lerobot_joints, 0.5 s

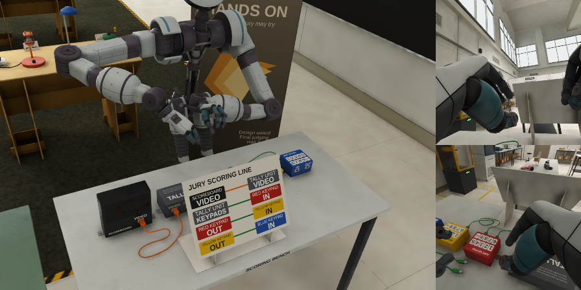R joints 104 84 -105 126 77 -33 51, 555 -277 263, 0 50 -87, 99 10 6, 11, tips 22 36 153, 23 81 155, 8 54 93. L joints 49 16 -86 126 -58 -101 95, 508 -145 261, 87 -21 -44, -48 -36 -80, 30, tips 22 -33 153, 30 -83 155, 6 -84 154. Torso joints 556. Base. Camera 1842 -922 1268, -70 42 -58, 47 88 6
{"right_j1.pos": 104.4, "right_j2.pos": 84.4, "right_j3.pos": -104.8, "right_j4.pos": 126.5, "right_j5.pos": 76.9, "right_j6.pos": -33.2, "right_j7.pos": 50.7, "right_grip.pos": 9, "right_thumb_x.pos": 22.0, "right_thumb_y.pos": 36.1, "right_thumb_z.pos": 152.9, "right_index_x.pos": 23.2, "right_index_y.pos": 80.6, "right_index_z.pos": 155.0, "right_middle_x.pos": 8.1, "right_middle_y.pos": 54.3, "right_middle_z.pos": 93.2, "left_j1.pos": 49.4, "left_j2.pos": 15.5, "left_j3.pos": -86.2, "left_j4.pos": 125.9, "left_j5.pos": -58.4, "left_j6.pos": -100.5, "left_j7.pos": 95.2, "left_grip.pos": 25, "left_thumb_x.pos": 21.5, "left_thumb_y.pos": -32.7, "left_thumb_z.pos": 153.1, "left_index_x.pos": 29.8, "left_index_y.pos": -83.1, "left_index_z.pos": 154.7, "left_middle_x.pos": 5.7, "left_middle_y.pos": -83.7, "left_middle_z.pos": 154.4, "t1.pos": 556.5, "forward.pos": 0.0, "left.pos": 0.0, "turn_left.pos": 0.0}

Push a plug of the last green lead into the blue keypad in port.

{"right_j1.pos": 104.4, "right_j2.pos": 84.4, "right_j3.pos": -104.8, "right_j4.pos": 126.4, "right_j5.pos": 77.0, "right_j6.pos": -33.2, "right_j7.pos": 50.6, "right_grip.pos": 9, "right_thumb_x.pos": 22.6, "right_thumb_y.pos": 36.5, "right_thumb_z.pos": 152.9, "right_index_x.pos": 23.1, "right_index_y.pos": 80.5, "right_index_z.pos": 155.0, "right_middle_x.pos": 8.5, "right_middle_y.pos": 54.4, "right_middle_z.pos": 92.8, "left_j1.pos": 49.4, "left_j2.pos": 15.5, "left_j3.pos": -86.3, "left_j4.pos": 125.8, "left_j5.pos": -58.4, "left_j6.pos": -100.5, "left_j7.pos": 95.2, "left_grip.pos": 25, "left_thumb_x.pos": 21.6, "left_thumb_y.pos": -32.6, "left_thumb_z.pos": 153.1, "left_index_x.pos": 29.8, "left_index_y.pos": -82.4, "left_index_z.pos": 154.3, "left_middle_x.pos": 5.4, "left_middle_y.pos": -84.1, "left_middle_z.pos": 154.4, "t1.pos": 556.5, "forward.pos": -7.9, "left.pos": 75.8, "turn_left.pos": 0.1}
